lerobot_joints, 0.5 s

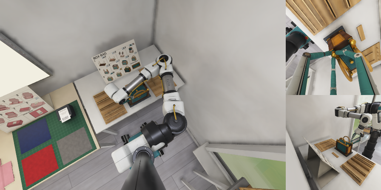R joints 84 32 -99 134 82 -102 167, 382 -105 151, 0 -30 -95, 44 -86 27, 15, tips 0 -13 199, 13 7 200, -12 7 199. Torso joints 432. Base. Camera 30 -33 1125, 31 -18 -93, -50 -87 0
{"j1.pos": 84.2, "j2.pos": 32.2, "j3.pos": -99.1, "j4.pos": 133.9, "j5.pos": 81.5, "j6.pos": -102.1, "j7.pos": 167.0, "grip.pos": 9, "thumb_x.pos": 0.0, "thumb_y.pos": -12.9, "thumb_z.pos": 198.8, "index_x.pos": 12.9, "index_y.pos": 7.0, "index_z.pos": 199.7, "middle_x.pos": -12.0, "middle_y.pos": 7.2, "middle_z.pos": 198.8, "t1.pos": 432.1, "forward.pos": 0.0, "left.pos": 0.0, "turn_left.pos": 0.0}

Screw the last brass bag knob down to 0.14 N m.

{"j1.pos": 84.5, "j2.pos": 32.2, "j3.pos": -99.6, "j4.pos": 134.1, "j5.pos": 81.3, "j6.pos": -101.8, "j7.pos": 157.8, "grip.pos": 11, "thumb_x.pos": 0.0, "thumb_y.pos": -15.6, "thumb_z.pos": 198.9, "index_x.pos": 15.4, "index_y.pos": 8.4, "index_z.pos": 199.9, "middle_x.pos": -14.4, "middle_y.pos": 8.9, "middle_z.pos": 199.1, "t1.pos": 432.1, "forward.pos": 0.0, "left.pos": -0.1, "turn_left.pos": 0.0}
